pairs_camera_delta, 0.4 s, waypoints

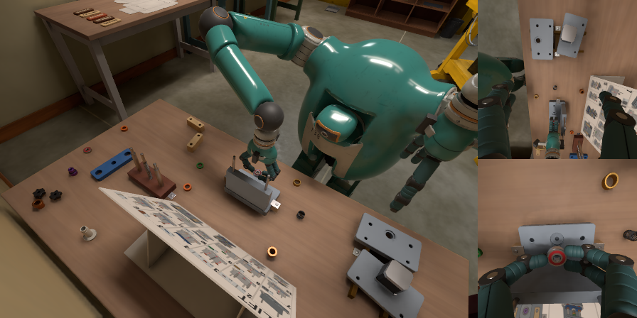R 59 49 748, -6 65 76, 83 46 -33, 21, tips 0 -21 129, 12 17 131, -12 16 131. L 324 36 455, -6 65 75, -58 59 -56, 126, tips 0 75 145, 12 -74 147, -12 -74 147. Base. Camera 682, 6 -65 -75

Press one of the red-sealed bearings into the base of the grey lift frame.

R: position x=-3 y=+34 z=+39 rotation rx=+0.0 ry=-2.2 rz=-3.1 grip=-14 thumb thumb_x=+0 thumb_y=+4 thumb_z=-2 index index_x=+0 index_y=-4 index_z=-1 middle middle_x=+0 middle_y=-3 middle_z=-1 | L: position x=+0 y=+0 z=+0 | base forward=+0 left=+0 turn_left=+0.0
